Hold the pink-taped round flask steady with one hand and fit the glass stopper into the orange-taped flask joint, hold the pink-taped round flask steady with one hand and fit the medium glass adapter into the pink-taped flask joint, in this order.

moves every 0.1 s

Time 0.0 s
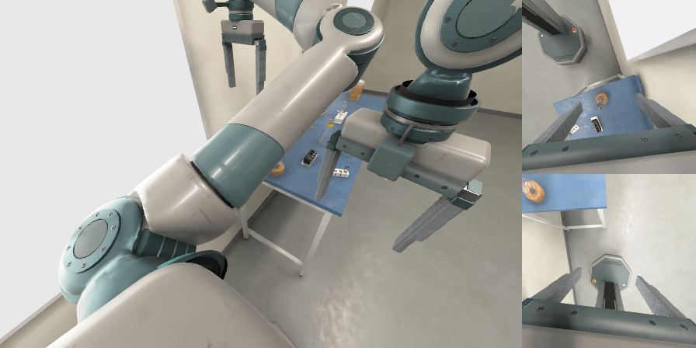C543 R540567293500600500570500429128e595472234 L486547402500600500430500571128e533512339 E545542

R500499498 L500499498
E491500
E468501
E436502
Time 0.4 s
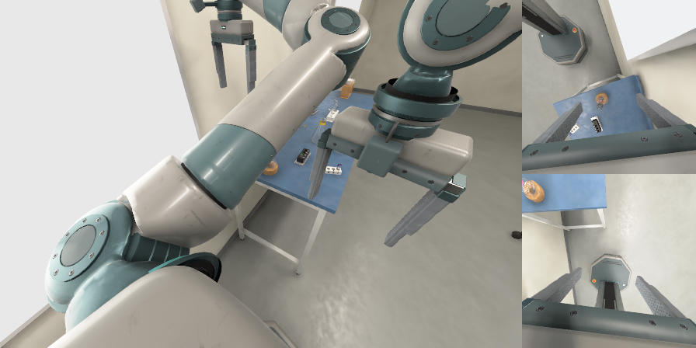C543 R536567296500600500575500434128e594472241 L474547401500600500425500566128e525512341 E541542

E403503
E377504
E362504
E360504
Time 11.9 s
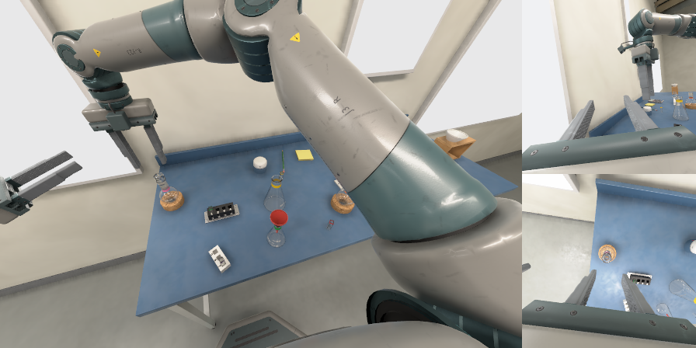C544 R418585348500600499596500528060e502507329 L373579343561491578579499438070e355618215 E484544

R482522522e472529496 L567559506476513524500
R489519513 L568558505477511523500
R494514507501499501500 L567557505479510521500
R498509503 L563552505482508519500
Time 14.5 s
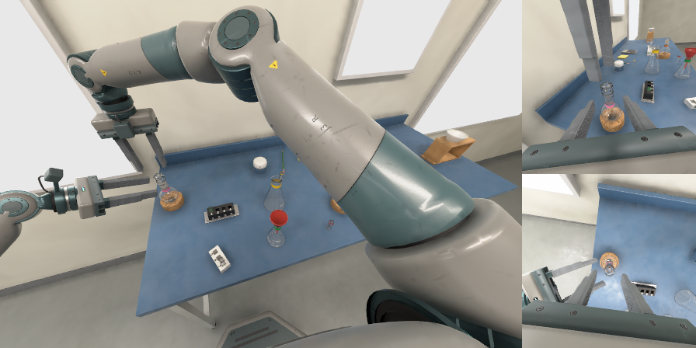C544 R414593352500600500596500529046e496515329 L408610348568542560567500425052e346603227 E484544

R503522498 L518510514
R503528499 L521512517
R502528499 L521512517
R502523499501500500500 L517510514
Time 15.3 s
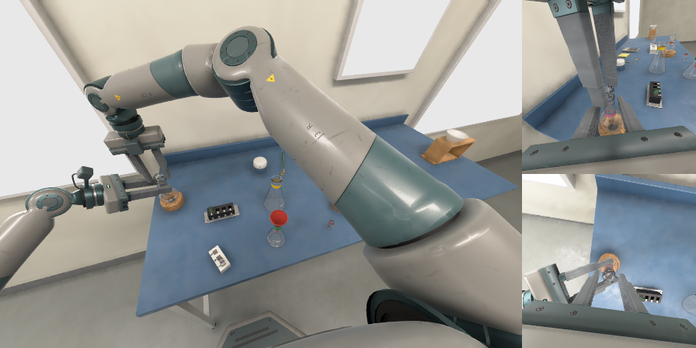C544 R414605352500600500596500529046e496521331 L416615355568542560567500425042e351609235 E484544

hold
hold
R501499500
R501499500500500500492 L502499499500500500492
hold
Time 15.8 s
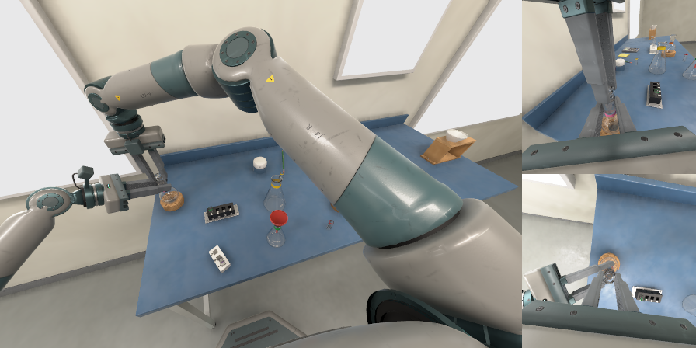C544 R414605352500600500596500529027e495521331 L416615355568542560567500425027e351609235 E484544

hold
hold
R501497500500506500500 L502499499500500501500
R501494500500511500500
R501486499501511500500
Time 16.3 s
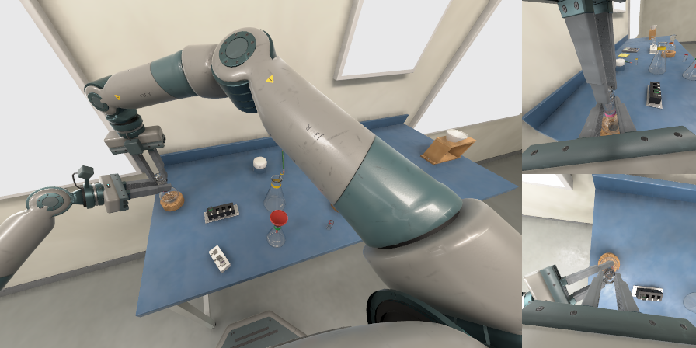C544 R414605352501600500597499525027e495521331 L417615355568543560567500425027e351609235 E484544

R501478499
R501467499501503501500
R503459499e501482492
R512452499500502501500e509473494 L501499499
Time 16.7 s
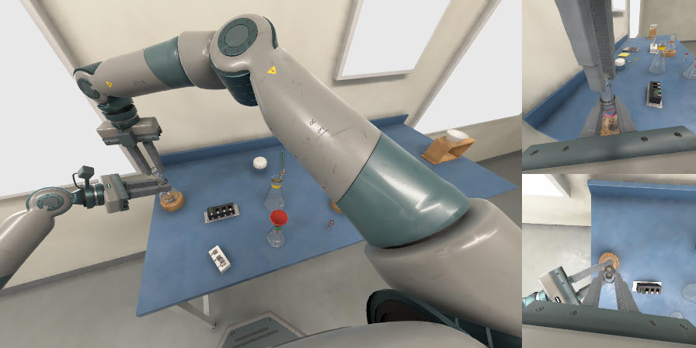C544 R414597352500600501598500519027e496516329 L417615355567543560567500425027e351609235 E484544

R524451499500503500500
R542461498500504500500
R557475498499505500500
R567488498499505500500
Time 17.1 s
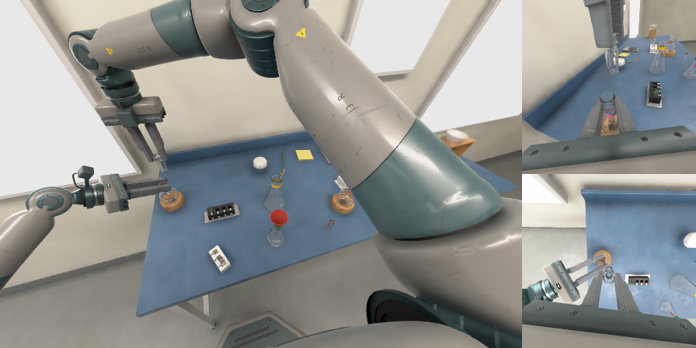C544 R424584352500600501599500515027e507504330 L417615355567543560567500425027e351609235 E484544

R572495497499505500500e565474516
R573498497499505499500e565477513
R573498497499505499500e564479509
R574499497499505499500e564483507
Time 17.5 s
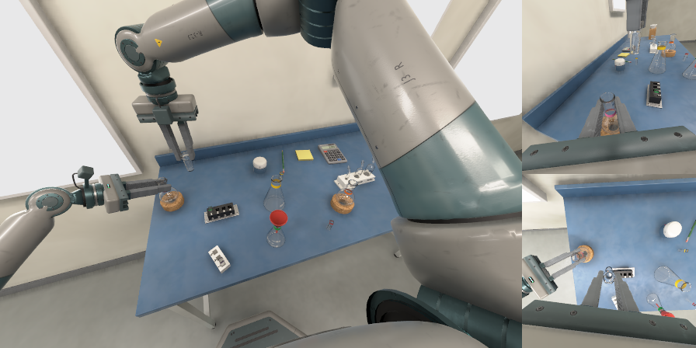C544 R446583352500600501600500509027e528496335 L416615355567543560567500425027e351609235 E484544

R574499497499505500500e565486505
R574499497500505500500e566488503
R574500497500505500500e565491500
R573499497500505499500e565493498
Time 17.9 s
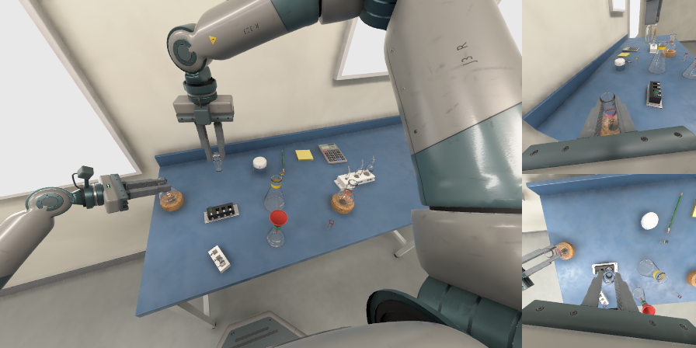C544 R469583351499600501600501504027e550490335 L416615355567543560567500425027e350609235 E484544

R573500497499505499500e564496495
R573499497499505499500e565498493
R573499497499505499500e566500490
R573499497500505499500e566503488
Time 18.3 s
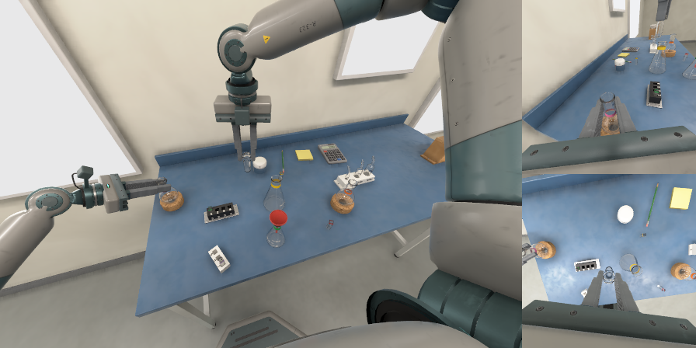C544 R492583350500600501600500499027e571489333 L416615355567543560567500425027e350609235 E484544

R573499497500505499500e566506486
R573500497500505500500e570516487
R573500497499505500500e572525487
R573500498499505500500e572530485
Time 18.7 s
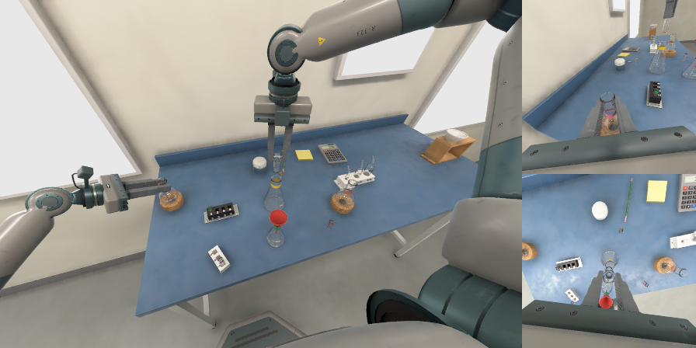C544 R514583350499600501600501493027e594492328 L416615355567543560567500425027e350609235 E484544

R573500498500505499500e571537484
R572499498500505499500
R572499497500505499500
R572499497500505499500e563544473
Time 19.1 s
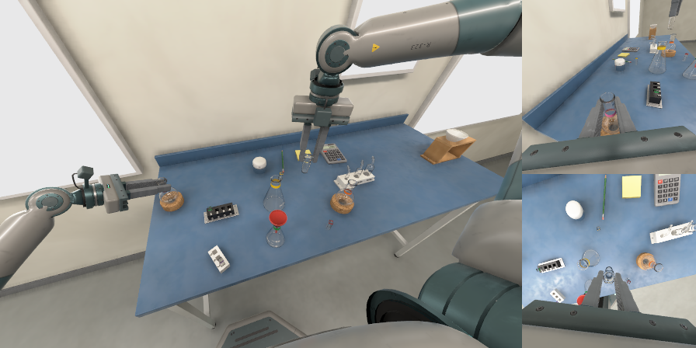C544 R534583349499600500599501488027e617504321 L416615355567543560567500425027e350609235 E484544

R573500497500505499500
R573500498500505499500
R572502498500505499500
R565507498500504499500
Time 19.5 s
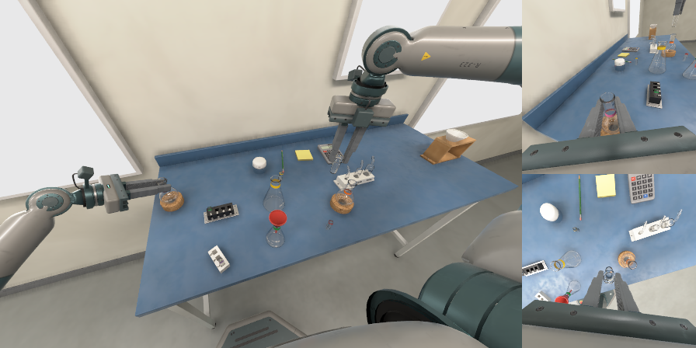C544 R559583349499600500598501482027e636519310 L416615355567543560567500425027e350609235 E484544

R556513498500504499500
R540516498
R525516499
R512512499500501499500
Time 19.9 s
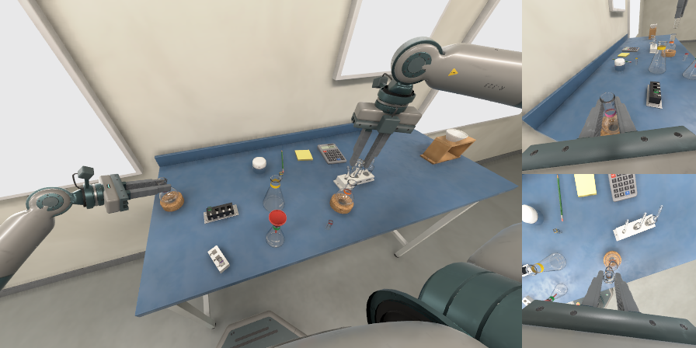C544 R574588349499600500598501479027e645530302 L416615355567543560567500425027e350609235 E484544

R505508499500501499500
R502504499
R501503499
hold
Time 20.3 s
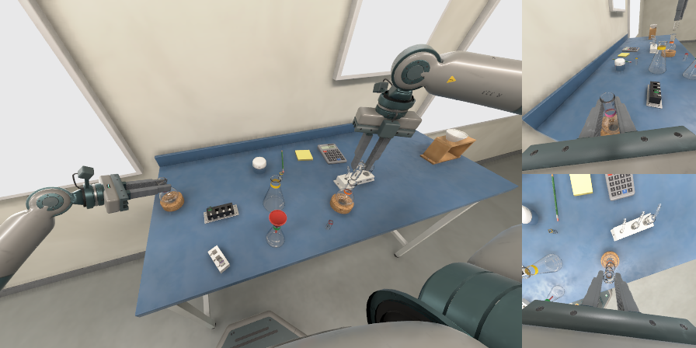C544 R575590349500600500598500478027e646532302 L416615355567543560567500425027e350609235 E484544

hold
hold
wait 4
R498499498e498495501
hold
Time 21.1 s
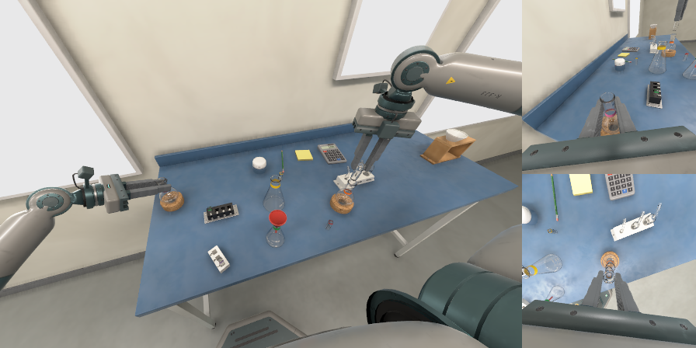C544 R575591349500600500598500478027e646532301 L416615355567543560567500425027e350609235 E484544

hold
R499499499
hold
hold
R503504500
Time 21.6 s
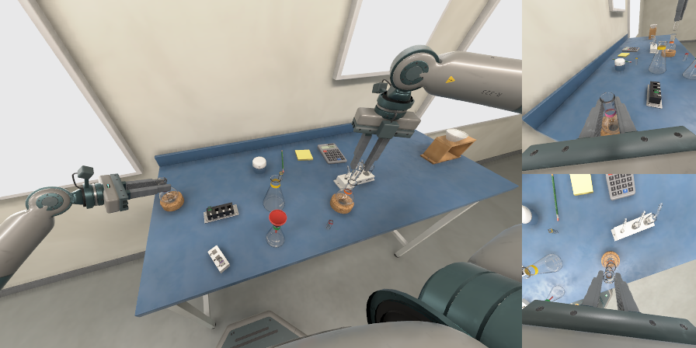C544 R575590349500600500598500478027e646531302 L416615355567543560567500425027e350609235 E484544

R505509500
R505514500e502512501
R503517500e502513502
R502521500
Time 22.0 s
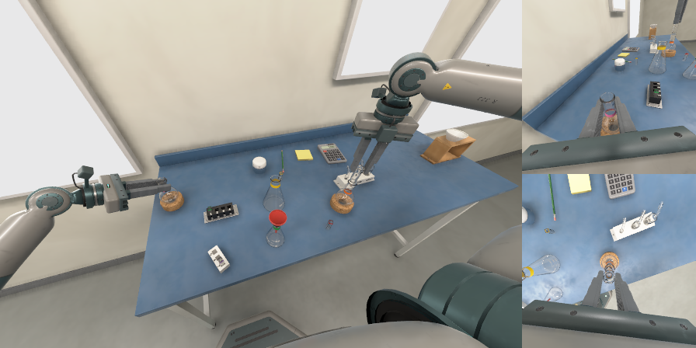C544 R576594349500600500598500478027e647534301 L416615355567543560567500425027e350609235 E484544

R500524499
R500524499
R500522499
R500517499
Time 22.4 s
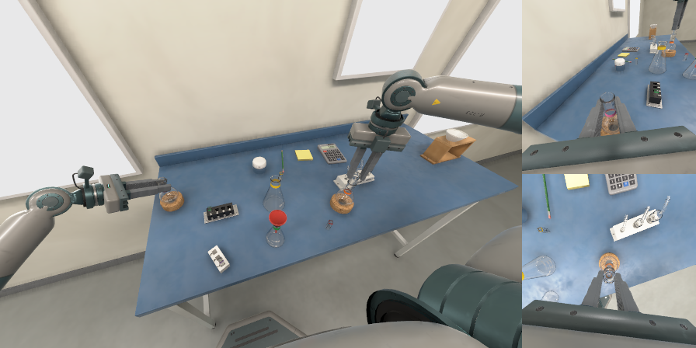C544 R576602349500600500598500478027e647537302 L416615355567543560567500425027e350609235 E484544

R500513499
R500509499
R500507499e500506502
hold
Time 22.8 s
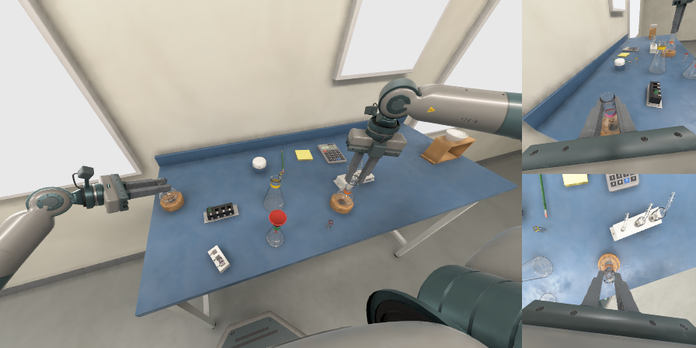C544 R576606349500600500598500478027e647538302 L416615355567543560567500425027e350609235 E484544

hold
hold
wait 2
R500502499
R500500499500500500514
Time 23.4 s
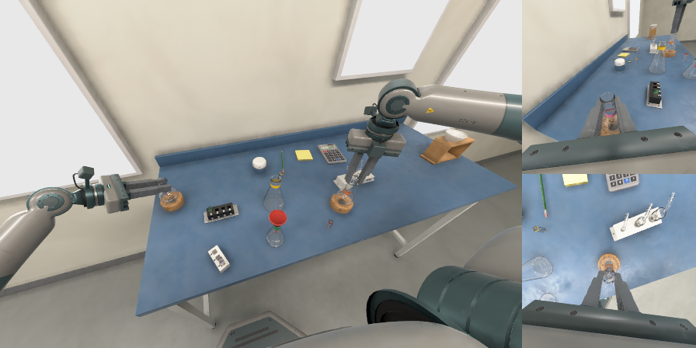C544 R576606349500600500598500478027e647539303 L416615355567543560567500425027e350609236 E484544

R500500499500500500511
hold
hold
R500496498
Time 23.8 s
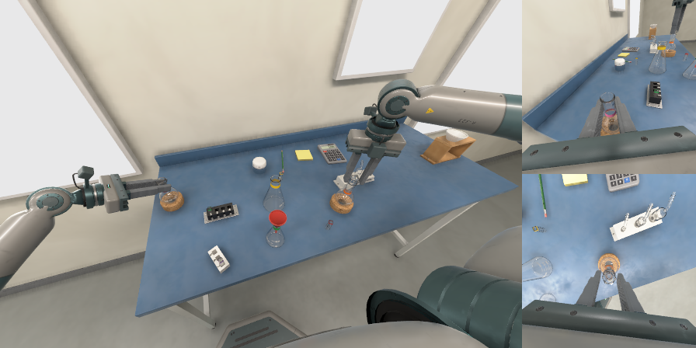C544 R576606349500600500598500478038e647539302 L416615355567543560567500425027e350609235 E484544

R500489498
R501481500
R505470506500502501500
R512464515500503500500
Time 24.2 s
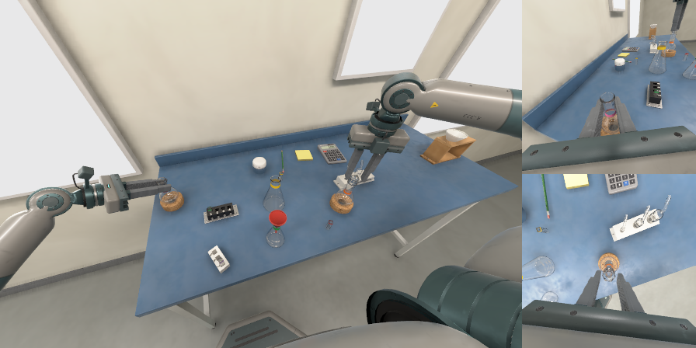C544 R577601349500600500597500478038e647538302 L416615355567543560567500425027e350609235 E484544

R523471529500505500500
R533482542500505500500
R540492551500506500500
R543498555500506500500e494494508
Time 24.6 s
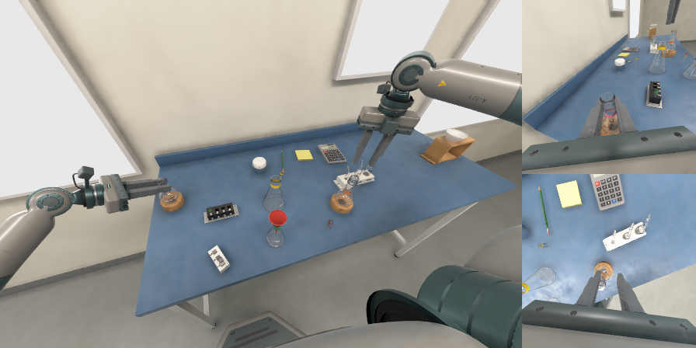C544 R585594361499600500596501472038e647537303 L416615355567543560567500425027e350609235 E484544

R544505556501506499500
R542513553501506499500
R535526543501506499500
R526536531501506499500
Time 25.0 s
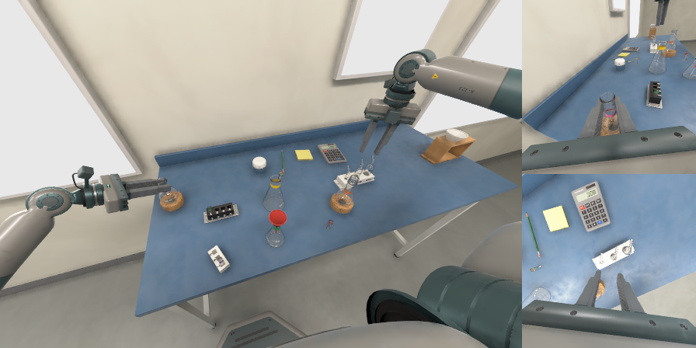C544 R598597378499600499594501466038e644536306 L416615355567543560567500425027e350609235 E484544

R516535518
R508527509
R502517503501501499500
R501511500501501499500
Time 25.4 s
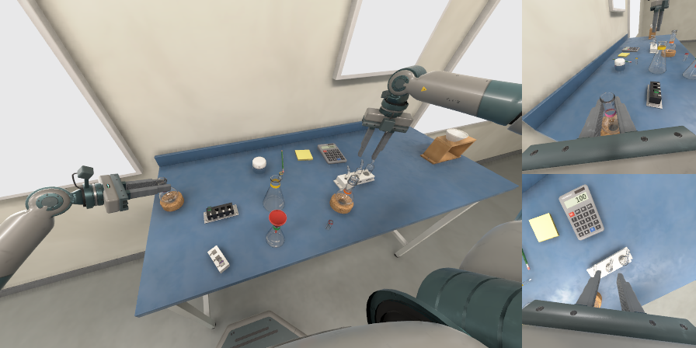C544 R602607382500600499593500463038e643538308 L416615355567543560567500425027e350609235 E484544

R500506499
R500504499
hold
hold
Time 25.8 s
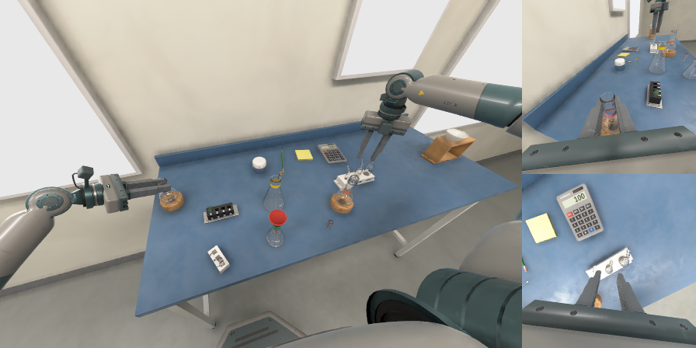C544 R602609383500600500593500462038e643539308 L416615355567543560567500425027e350609235 E484544

hold
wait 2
R500506497
R499513496
R499522496500500501500
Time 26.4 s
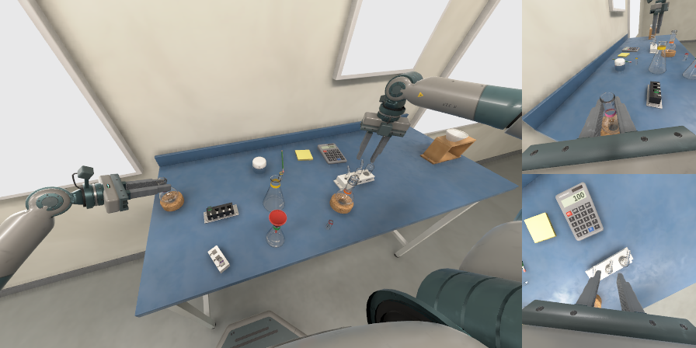C544 R602611382500600500593500462038e644540308 L416615355567543560567500425027e350609235 E484544

R499528497
R500532497
R500533498
R500529498
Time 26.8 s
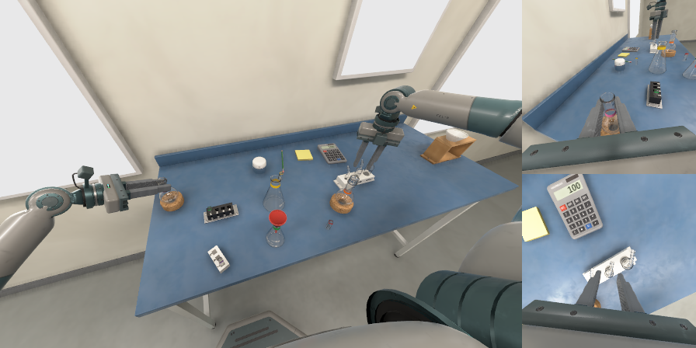C544 R602621382500600500593500462038e644543308 L416615355567543560567500425027e350609235 E484544

R500523499
R499514499
hold
hold
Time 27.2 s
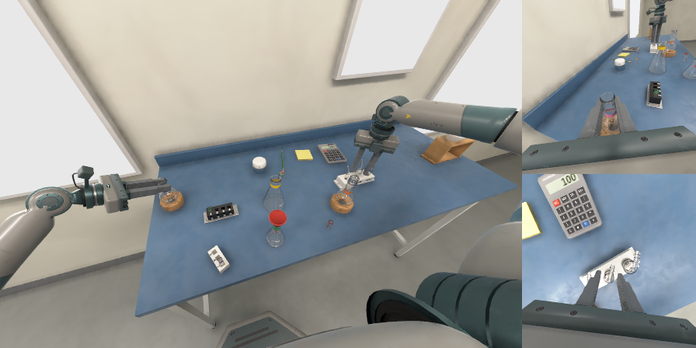C544 R602627382499600500593500462038e644544308 L416615355567543560567500425027e350609235 E484544

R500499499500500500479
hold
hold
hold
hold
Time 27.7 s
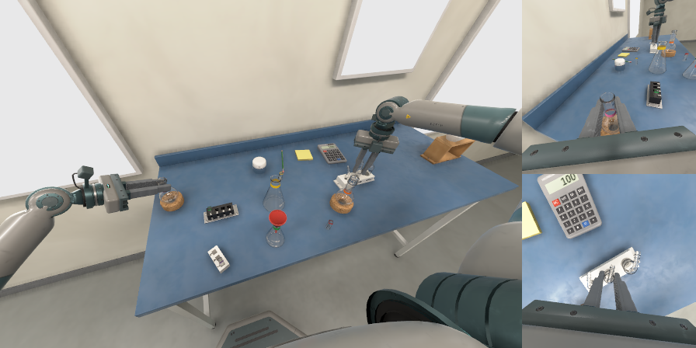C544 R602627382499600500593500462022e644544309 L416615355567543560567500425027e350609235 E484544

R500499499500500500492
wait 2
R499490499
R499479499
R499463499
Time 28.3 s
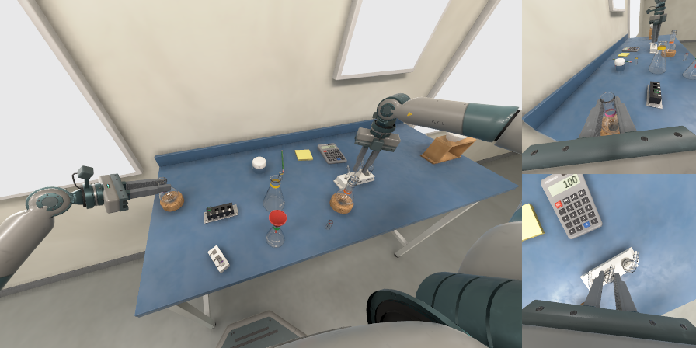C544 R602623382499600500593501462023e644544308 L416615355567543560567500425027e350609235 E484544

R500451498
R500439498
R498432499
R492429498
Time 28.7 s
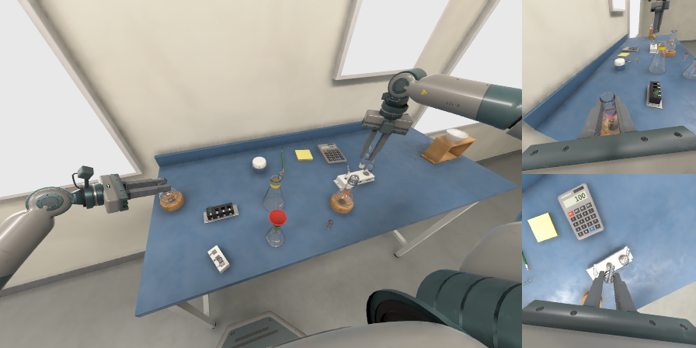C544 R602605382499600500593501462022e644541307 L416615355567543560567500425027e350609235 E484544

R482431496e489474509
R466443493500500499500
R450457490
R438474488
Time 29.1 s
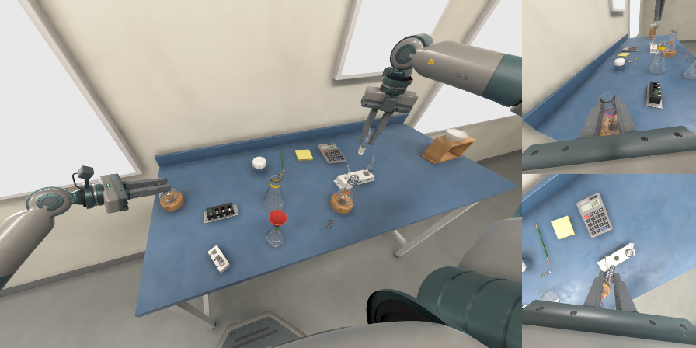C544 R591588380500600500593500462022e641533310 L416615355567543560567500425027e350609235 E484544

R431486487
R428495487e471480527
R427498487e468479528
R426499487
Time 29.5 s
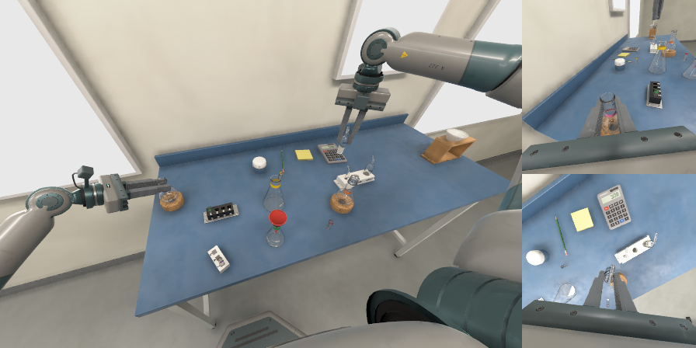C544 R569586377501600500593499462022e632527318 L416615355567543560567500425027e350609235 E484544

R426498486
R426499486
R426499486e455482530
R427500487e452481529
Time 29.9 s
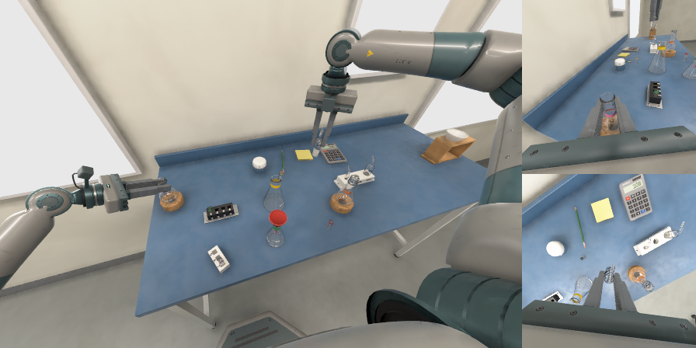C544 R545586373501600500592499462022e620521328 L416615355567543560567500425027e350609235 E484544

R426499487e448481528
R427499486e445484528
R427499486e442485526
R427499486
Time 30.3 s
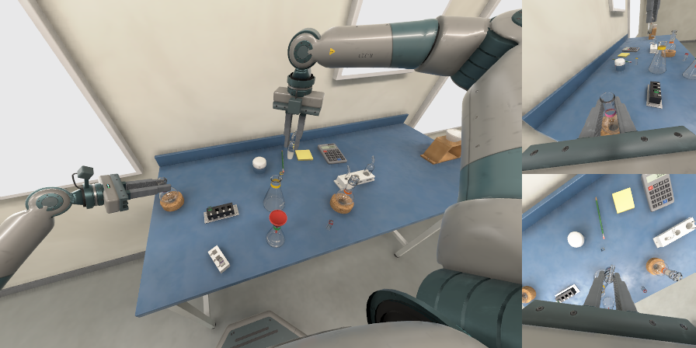C544 R522586369501600500593499462022e603515337 L416615355567543560567500425027e350609235 E484544

R427499487
R427499487
R426499487e433491517
R427500486e432492514
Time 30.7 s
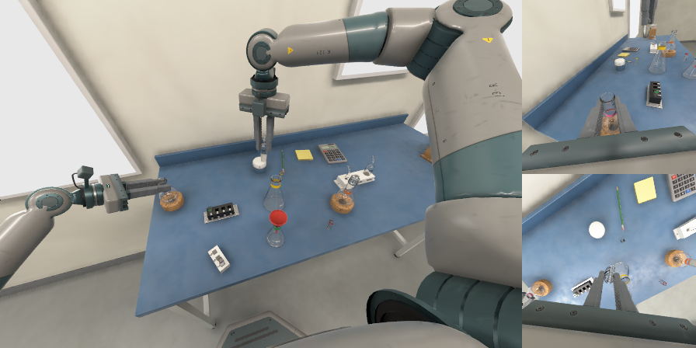C544 R499586366501600500592499462022e583511343 L416615355567543560567500425027e350609235 E484544

R427499487e431493510
R427499487e430496508
R427499487e429499505
R427499487e429501502
